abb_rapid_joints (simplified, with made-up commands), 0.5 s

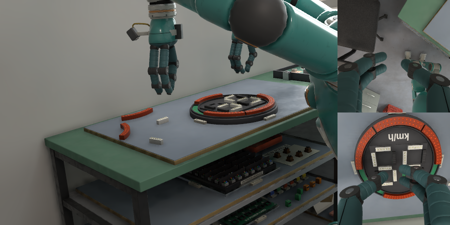R joints 124 90 -68 128 114 -92 9, 395 -223 163, 4 6 -100, 51 86 7, 17, tips 0 -18 145, 12 17 146, -12 17 147. L joints 150 95 -95 105 -66 106 -49, 449 343 240, 1 5 -100, 0 -100 -5, 24, tips 0 21 145, 12 -20 146, -12 -20 146. Torso joints 354. Base. Camera 82 1274 463, 35 -89 -27, -93 -34 -9
T_ROB_R: MoveAbsJ [123.6,90.4,-68.0,128.1,114.2,-92.5,8.6], v10, fine, tool0;
T_ROB_R: g_MoveTo 17.4;
T_ROB_R: Set_thumb [0.0,-17.9,145.3];
T_ROB_R: Set_index [11.5,16.7,146.4];
T_ROB_R: Set_middle [-11.5,16.5,147.0];
T_ROB_L: MoveAbsJ [149.8,95.1,-94.7,104.7,-66.4,105.5,-48.9], v10, fine, tool0;
T_ROB_L: g_MoveTo 23.7;
T_ROB_L: Set_thumb [0.0,21.1,145.1];
T_ROB_L: Set_index [11.5,-19.7,146.4];
T_ROB_L: Set_middle [-11.5,-19.7,146.4];
Set_torso [354.4];
Set_base [0.0,0.0,0.0];

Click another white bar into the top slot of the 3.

T_ROB_R: MoveAbsJ [123.6,90.1,-68.0,128.0,114.1,-92.5,8.8], v150, fine, tool0;
T_ROB_R: g_MoveTo 17.2;
T_ROB_R: Set_thumb [0.0,-17.7,145.3];
T_ROB_R: Set_index [11.5,16.3,146.3];
T_ROB_R: Set_middle [-11.5,16.2,146.9];
T_ROB_L: MoveAbsJ [149.7,95.2,-94.8,104.6,-66.5,105.5,-49.1], v150, fine, tool0;
T_ROB_L: g_MoveTo 23.4;
T_ROB_L: Set_thumb [0.0,21.0,145.1];
T_ROB_L: Set_index [11.5,-19.9,146.4];
T_ROB_L: Set_middle [-11.5,-19.9,146.4];
Set_base [34.1,54.9,-0.1];
